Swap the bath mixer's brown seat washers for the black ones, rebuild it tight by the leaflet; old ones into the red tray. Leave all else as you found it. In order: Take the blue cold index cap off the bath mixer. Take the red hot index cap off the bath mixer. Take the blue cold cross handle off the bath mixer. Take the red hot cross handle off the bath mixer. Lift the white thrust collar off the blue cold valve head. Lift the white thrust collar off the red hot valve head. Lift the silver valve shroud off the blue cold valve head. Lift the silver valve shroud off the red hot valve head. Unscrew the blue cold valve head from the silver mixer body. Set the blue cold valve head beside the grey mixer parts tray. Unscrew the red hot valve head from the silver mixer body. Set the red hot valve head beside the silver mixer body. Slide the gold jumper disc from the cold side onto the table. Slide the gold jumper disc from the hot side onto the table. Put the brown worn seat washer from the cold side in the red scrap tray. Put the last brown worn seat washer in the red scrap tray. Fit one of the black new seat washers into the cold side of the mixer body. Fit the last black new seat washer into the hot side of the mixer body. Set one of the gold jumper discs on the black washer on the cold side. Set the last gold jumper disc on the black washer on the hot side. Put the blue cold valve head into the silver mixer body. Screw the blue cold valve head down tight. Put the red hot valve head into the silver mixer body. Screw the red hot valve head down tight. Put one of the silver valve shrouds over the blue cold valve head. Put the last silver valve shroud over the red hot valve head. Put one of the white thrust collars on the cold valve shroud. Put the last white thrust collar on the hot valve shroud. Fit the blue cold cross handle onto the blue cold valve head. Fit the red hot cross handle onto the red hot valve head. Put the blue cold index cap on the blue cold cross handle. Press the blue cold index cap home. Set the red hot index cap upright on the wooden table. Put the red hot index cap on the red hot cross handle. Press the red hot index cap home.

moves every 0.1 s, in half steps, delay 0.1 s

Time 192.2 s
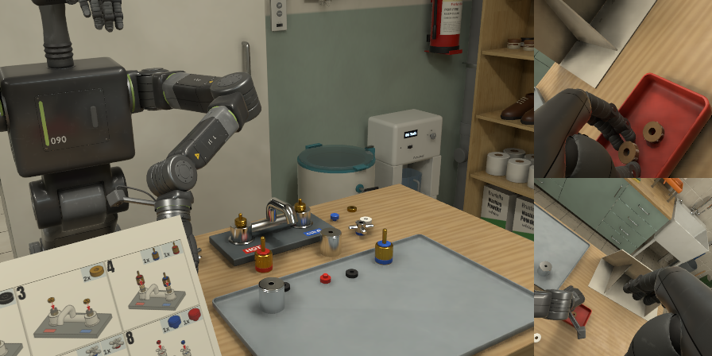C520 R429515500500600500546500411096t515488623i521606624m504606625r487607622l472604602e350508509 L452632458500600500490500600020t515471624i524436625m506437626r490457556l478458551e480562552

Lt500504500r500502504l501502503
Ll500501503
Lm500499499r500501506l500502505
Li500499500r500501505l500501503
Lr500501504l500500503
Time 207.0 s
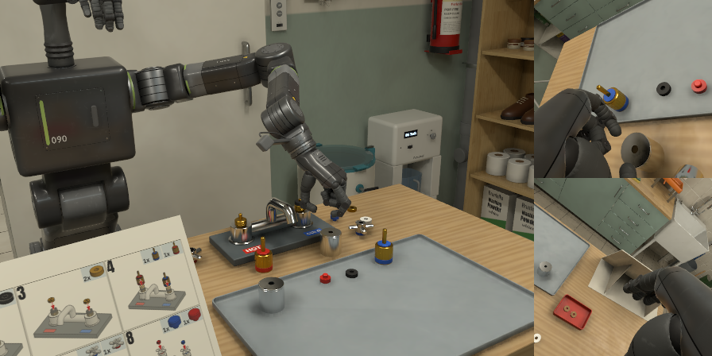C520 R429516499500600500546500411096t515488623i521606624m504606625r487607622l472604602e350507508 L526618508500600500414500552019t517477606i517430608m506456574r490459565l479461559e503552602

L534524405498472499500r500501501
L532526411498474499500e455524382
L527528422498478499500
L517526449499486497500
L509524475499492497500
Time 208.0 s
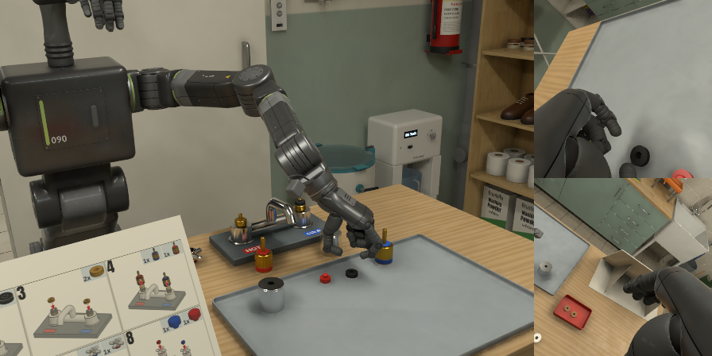C520 R429515500500600500547500411096t515488623i521606624m504606625r487607622l472604602e350507508 L535628483500600500405500530019t517477606i517430608m506456574r490460566l478461560e491561566

L501510503
L501522506
L501536506
L499542504500500500500
L496538502
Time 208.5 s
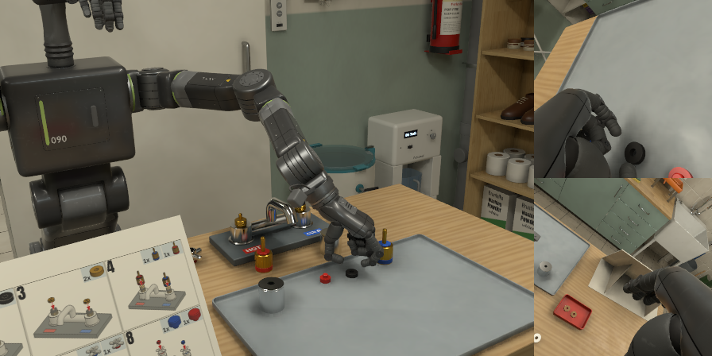C520 R429515500500600500546500411096t515488623i521606624m504606625r487607622l472604602e350507508 L536634484500600500405500530019t517477606i517430608m506456574r490460566l478461560e491564566

L497524501t500497500i500503500
L497510501500498500500t501495500i501506500
hold
Li500505500
Li500505500
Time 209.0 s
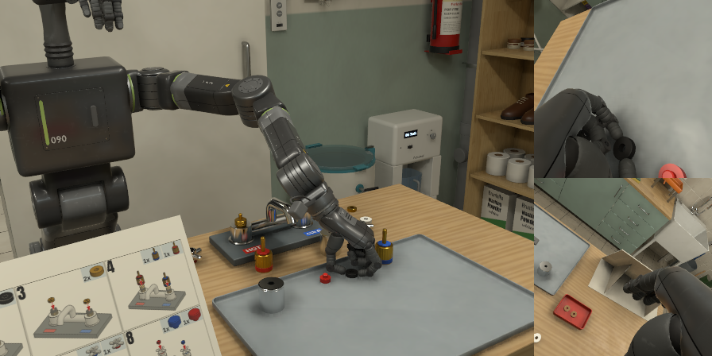C520 R429515500500600500546500411096t515488623i521606624m504606625r487607622l472604602e350507508 L536638484500600500404500529011t517472606i518436607m506456574r490460566l478461560e490567564

Lt500501500i500500501
Lt500500499i500501499m500500499r500500499
Lt500497499i501503499m500500497r500500497l501500497
Lt500497499
L497494501t500496499i500504499m500500497r500500497l501499497
L497490501i500505499m500500497r500500497l501499497
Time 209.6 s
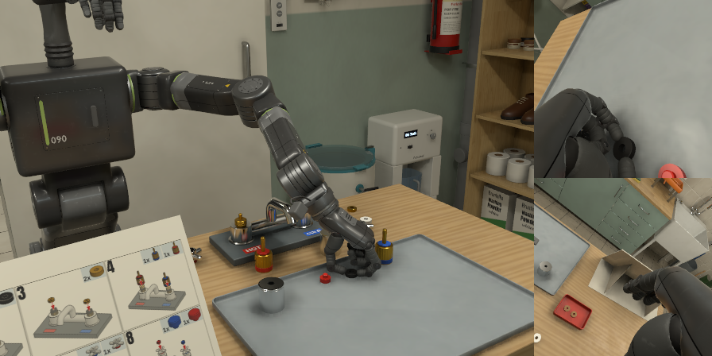C520 R429516500500600500546500411096t515488623i521606624m504606625r487607622l472604602e350507508 L536638484500600500404500529010t517471606i518437607m506456572r490460564l479461557e490567564

L497482501m500500497r500500497
L496478502m500500497r500500497l500500498
L498476503m500500497r500500497l500500498
L498478503
L499482502i501506498m500500497r500499498l500499498
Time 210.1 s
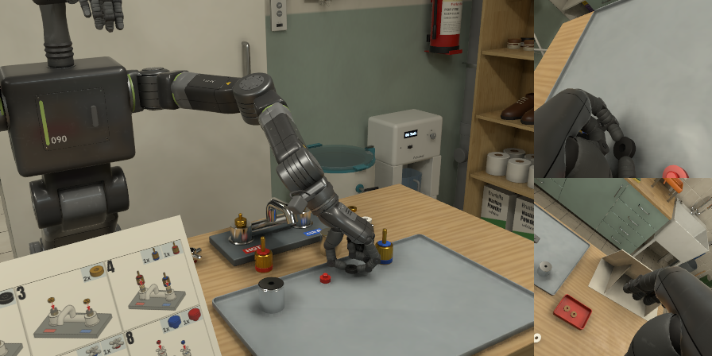C520 R429515500500600500546500411096t515488623i521606624m504606625r487607622l472604602e350507508 L536635484500600500404500529009t518470606i518437608m506456567r490460559l479460554e491565565

hold
L497496501
Lm500499498r499499499l500499499
hold
L497488501
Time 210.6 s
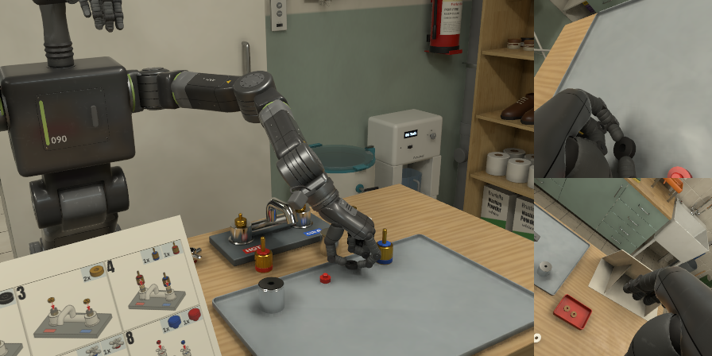C520 R429516500500600500546500411096t515488623i521606624m504606625r487607622l472604602e350507508 L536633484500600500404500529009t518470606i518437608m507455563r490459557l478459551e491565566

L497474501r500498499e500486500
L497448501e501470503
L497420501e500458507
L492402504500502500500
L480402513500508500500
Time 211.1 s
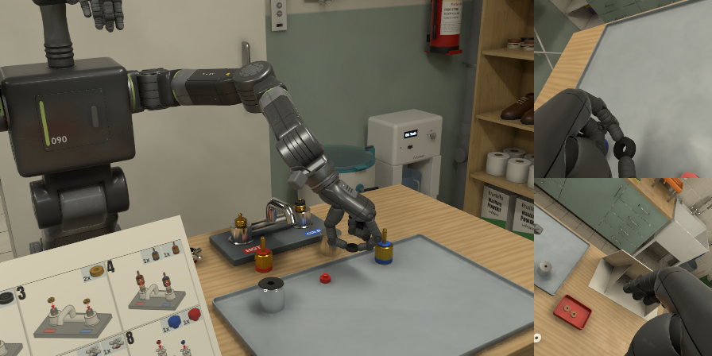C520 R429515500500600500546500411096t515488623i521606624m504606625r487607622l472604602e350508509 L536621484500600500404500529009t518470606i518437608m506455562r490457556l478459551e491559567

L463420524500516500500
L444450538500526500500
L428476548502532501500e530474575
L416490555502536501500e529482584
L412498557502540501500e525490579
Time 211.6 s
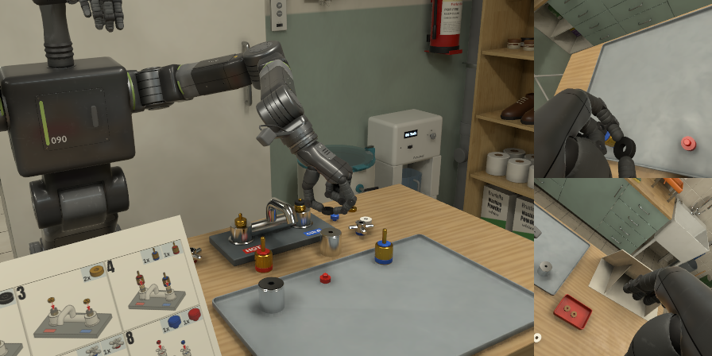C520 R429515500500600500547500411096t515488623i521606624m504606625r487607622l472604602e350507508 L523607492500600500412500547009t518470606i518437608m507455562r490457556l478459551e497549581

L411502556502542501500e522498576
L412500555499540502500e517504569
L411500556501540503500e516510568
L409500558502540501500e512508563
L412502557502540501500e507506555
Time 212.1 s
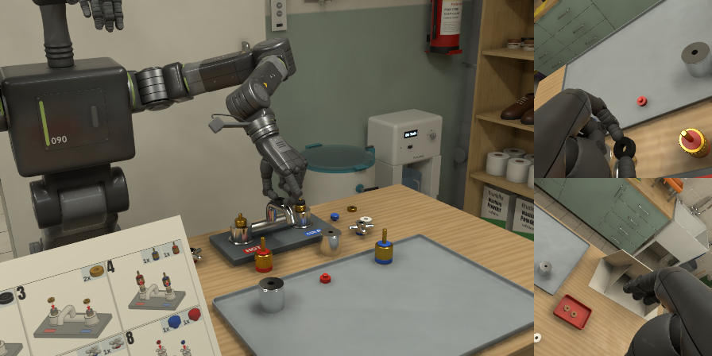C520 R429515500500600500546500411096t515488623i521606624m504606625r487607622l472604602e350508508 L501607506500600500434500575009t518470606i518437608m507455562r490457556l478459551e502548600

L417508553502538501500
L422516549501536503500
L440524537501528503500
L464532522500516500500
L485526509
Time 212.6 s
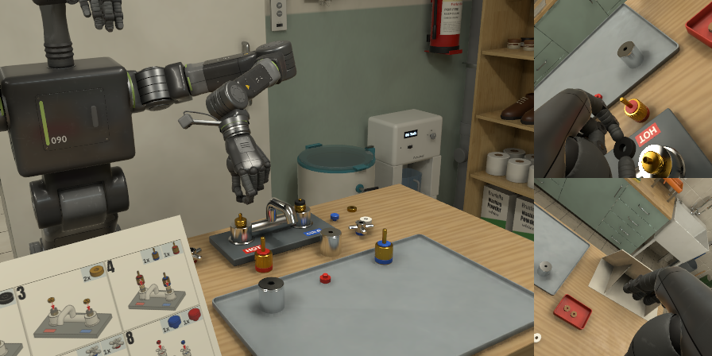C520 R429515500500600500546500411096t515488623i521606624m504606625r487607622l472604602e350508508 L483611518500600500459500591009t518470606i518437608m507455562r490457556l478459551e503551612

L493514503502502501500
hold
hold
hold
L499508502
L501520503
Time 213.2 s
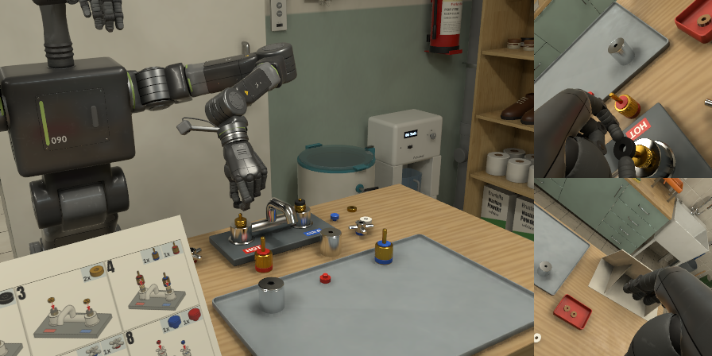C520 R429516500500600500546500411096t515488623i521606624m504606625r487607622l472604602e350508508 L481615518500600500460500592009t518470606i518437608m506455562r490457556l478459551e504553612

L501524503
L500518500498500499500
L498518499
L497518501
L497510501
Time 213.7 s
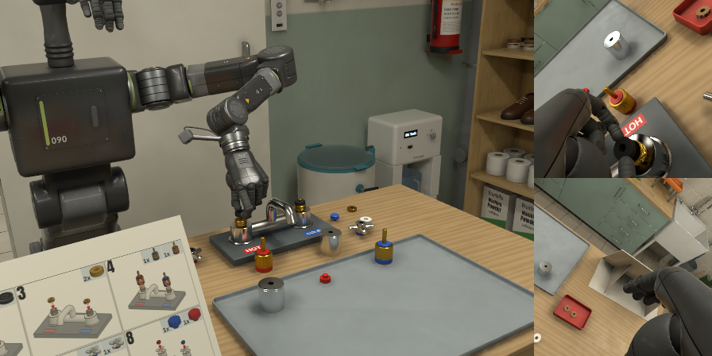C520 R429516500500600500546500411096t515488623i521606624m504606625r487607622l472604602e350508508 L482620518500600500460500592009t518470606i518437608m506455562r490457556l478459551e504555612

hold
hold
L497498501500498500500t500498499i501505498
Lt500499500i500502499
Lt500501500i500499500
L497494501t500502500
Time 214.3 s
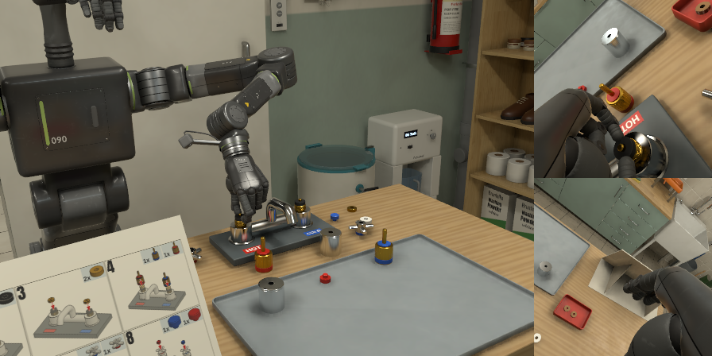C520 R429515500500600500546500411096t515488623i521606624m504606625r487607622l472604602e350508508 L482622518500600500460500591009t518470607i518437608m506455562r490457556l478459551e504556611

L497480501t500502500i500498500
L497462501t500503500i500498500e497480508
L501434503t499506500i499494500m500501502r500501501l500501501
L506416506500498500500t499502500i499497500m500501506r500501502l501502503
L520426518500492500500t500501500i500497500r500502506l501502505
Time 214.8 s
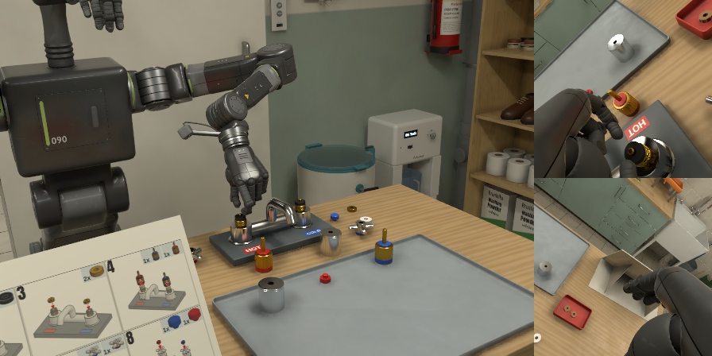C520 R429516499500600500546500411096t515488623i521606624m504606625r487607622l472604602e350508508 L482615518500600500460500591016t517475607i517433608m507455563r490457556l478459551e503553613

L538452530500488500500i500499499m500500506r500501504
L564486544500482500500m500500506
L581514555500478500500r500502503l500500502
L589532561500474500500m500500503r500502503
L591538562500474500500r500501503l500500502
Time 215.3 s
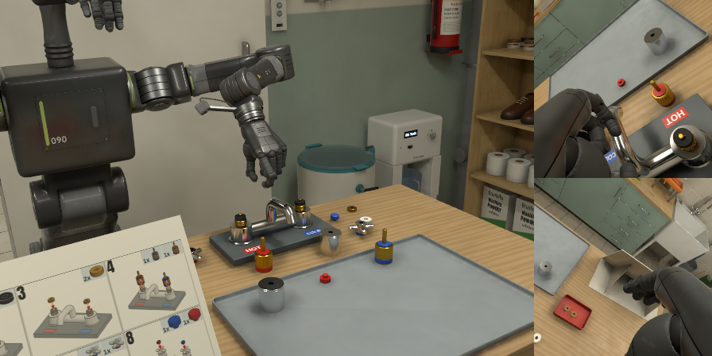C520 R429516500500600500546500411096t515488623i521606624m504606625r487607622l472604602e350508508 L495606527500600499449500586018t517476607i517430607m506456573r490460562l479461556e503555625

L591538562501474498500l500500502
L591538562501474498500r500499501
L591538562501474498500r500499501
L593538563500474500500r500499501
L593538563500474500500
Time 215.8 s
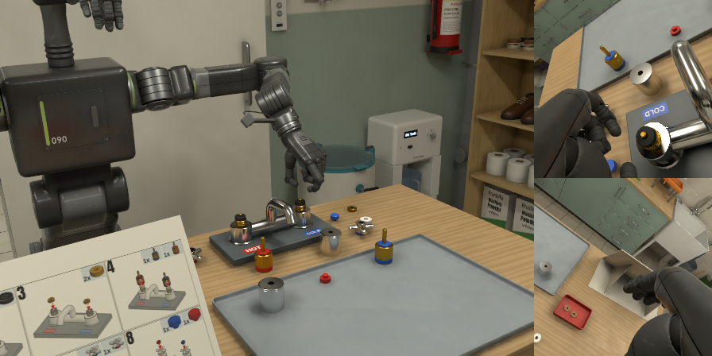C520 R429515500500600500546500411096t515488623i521606624m504606625r487607622l472604602e350508508 L519617544500600500430500571018t517476607i517430607m506456574r490460565l478461559e499565641

L589538561501474498500
L586536559501474498500
L578530553500476500500
L559522541500482500500
L539514528499488497500
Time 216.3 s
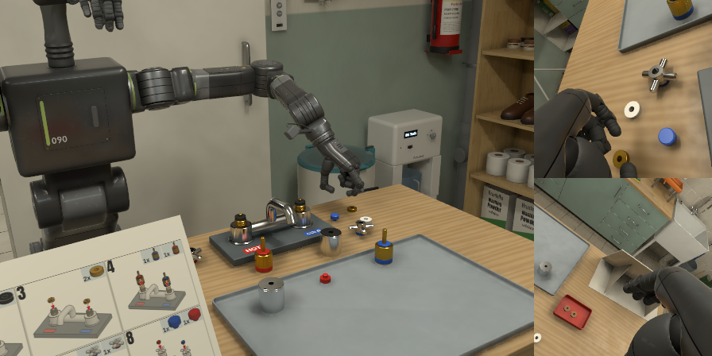C520 R429515500500600500546500411096t515488623i521606624m504606625r487607622l472604602e350508508 L542627560499600500416499554018t517476607i517430607m506456574r490460566l478461559e496568647

L517506514
hold
L498498499
hold
hold
hold
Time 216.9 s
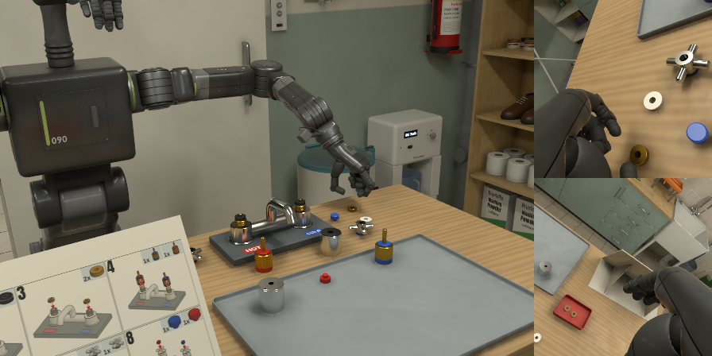C520 R429515500500600500546500411096t515488623i521606624m504606625r487607622l472604602e350508508 L547629563500600499413500549018t517476607i517430607m506456574r490460566l478461559e496569648

L502508501
L503522502502500501500
L503536502
L500542500
L499536502
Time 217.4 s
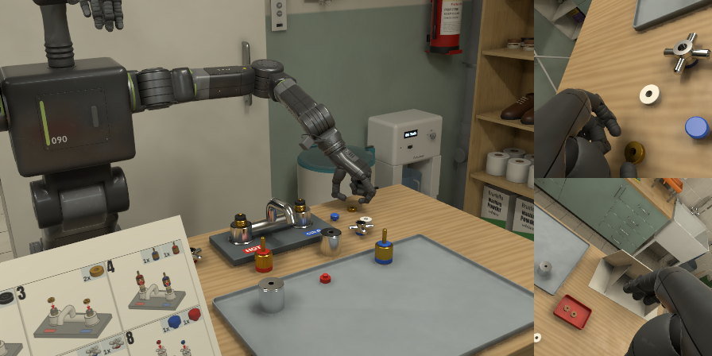C520 R429515500500600500546500411096t515488623i521606624m504606625r487607622l472604602e350508508 L548635564500600500413499549018t517476607i517430607m506456574r490460566l478461559e496568647

L497524501t500497499i500502500
L498510499t500495499i500505500
Lt500495500
L497500501i500504501
Li500504501
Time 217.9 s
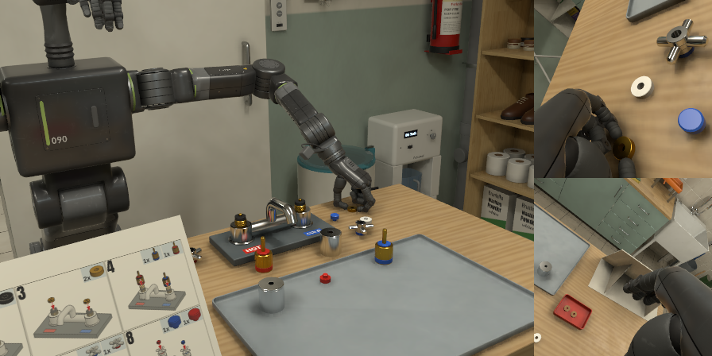C520 R428515500500600500546500411096t515488623i521606624m504606625r487607622l472604602e350508508 L548639564500600500413500549011t517471606i517434607m507456574r490460566l478461559e497568646

Li500499501
Lt500501499i500501499
Lt500498498i500503498m500500497r500500497l501499498
hold
L497494501t500496499i500504499m500500497r500500497l501500497
L497488501m500500497r500500497l500500498
